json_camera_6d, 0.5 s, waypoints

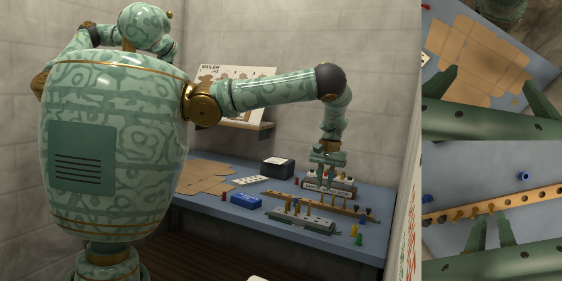R 378 147 1112, -8 98 18, -85 -16 50, 20. L -175 -126 1220, -7 98 18, -97 -11 21, 110. Base. Camera 1203, 7 -98 -18
{"right": {"position": [0.378, 0.147, 1.112], "rotation": [-0.515, 0.112, -0.850, -0.853, -0.163, 0.495], "gripper": 0.020}, "left": {"position": [-0.175, -0.126, 1.220], "rotation": [-0.225, 0.163, -0.961, -0.972, -0.108, 0.209], "gripper": 0.110}, "base": [0.000, 0.000, 0.000]}

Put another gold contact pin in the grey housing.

{"right": {"position": [0.377, 0.184, 1.117], "rotation": [-0.515, 0.122, -0.849, -0.854, -0.163, 0.494], "gripper": 0.020}, "left": {"position": [-0.175, -0.126, 1.220], "rotation": [-0.225, 0.162, -0.961, -0.972, -0.108, 0.209], "gripper": 0.110}, "base": [0.000, 0.000, 0.000]}
